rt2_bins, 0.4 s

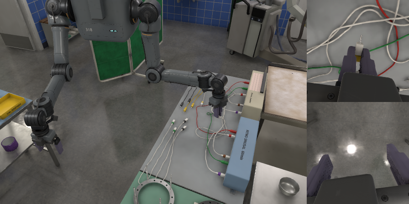R 585 -149 101, 0 0 -100, 0 -100 0, 94. L 184 644 78, 9 10 -99, 70 -71 -1, 11. Base. Camera 1197 503 996, -75 -17 -65, -19 98 -3

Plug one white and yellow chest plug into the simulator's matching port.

0 128 128 128 128 128 128 0 186 139 128 126 128 185 254 128 128 128
